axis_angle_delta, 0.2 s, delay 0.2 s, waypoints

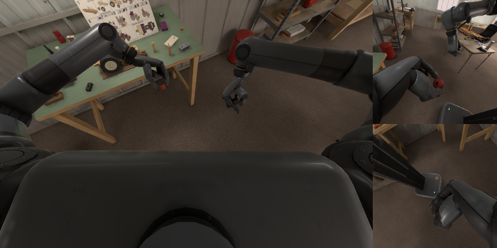R 365 -219 1012, -64 -49 -59, 1 77 -64, 0, tips 23 44 80, 24 48 124, 6 44 75, -13 40 66. L 453 101 1060, -63 -35 -69, -57 82 10, 10, tips 16 -26 123, 25 -62 125, 6 -45 64, -14 -43 57. Base. Head 0 69. Camera 106 -1 1505, 36 0 -93, 0 -100 0

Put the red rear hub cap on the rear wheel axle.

right position: 0.0 0.2 0.1; rotation: -0.76 0.56 0.34 0.1; thumb: 0.2 0.0 -0.1; index: 0.0 0.0 0.0; middle: 0.0 0.0 0.0; ring: 0.1 0.0 0.1
left position: 0.0 0.2 0.1; rotation: -0.31 -0.90 -0.30 0.4; gripper: 0.0; thumb: 0.4 -1.9 -0.5; index: -0.2 1.7 -0.7; middle: 0.0 0.0 0.0; ring: 0.0 0.0 0.0
base: 7.4 0.8 12.8
head: 0.0 -0.2
